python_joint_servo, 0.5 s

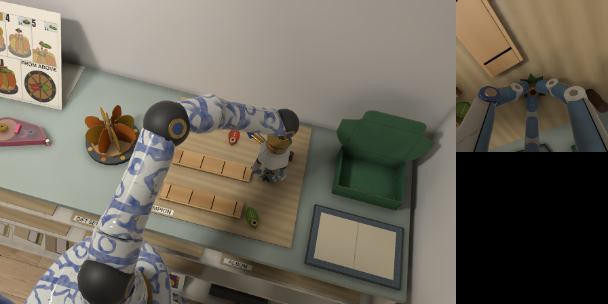R joints 3 54 -46 83 42 62 0, 524 -272 24, 0 2 -100, 52 -85 -2, 12, tips 0 -13 146, 13 8 146, -13 7 146. Torso joints 472. Base. Camera -142 -243 1145, 53 8 -85, 25 -97 7
arm.servo_j([0.053, 0.938, -0.797, 1.455, 0.739, 1.074, 0.007])
arm.gripper.move(0.012)
arm.move_thumb(0.000, -0.013, 0.146)
arm.move_index(0.013, 0.008, 0.146)
arm.move_middle(-0.013, 0.007, 0.146)
torso.move(0.472)
base.move(0.000, 0.000, 0.000)

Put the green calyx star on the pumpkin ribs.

arm.servo_j([0.046, 0.903, -0.814, 1.446, 0.713, 1.112, 0.022])
arm.gripper.move(0.000)
arm.move_thumb(0.000, -0.004, 0.141)
arm.move_index(0.000, 0.000, 0.139)
arm.move_middle(0.000, 0.000, 0.139)
